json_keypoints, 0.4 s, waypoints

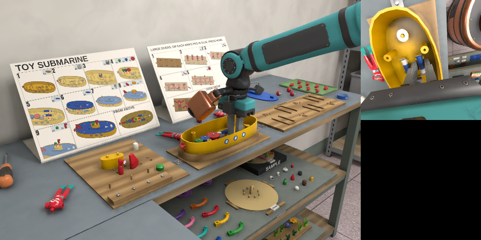R 620 -136 30, 0 0 -100, -95 30 0, 20. Base. Camera 255 755 460, 50 -78 -38, -84 -54 -1
{"arm": {"points": [619.9, -136.2, 150.1, 638.6, -142.3, 30.0, 600.9, -130.2, 30.1]}, "base": [0.0, 0.0, 0.000]}

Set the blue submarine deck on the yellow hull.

{"arm": {"points": [619.8, -135.8, 157.0, 638.6, -141.8, 37.0, 600.8, -129.9, 37.0]}, "base": [-0.1, 0.1, 0.000]}
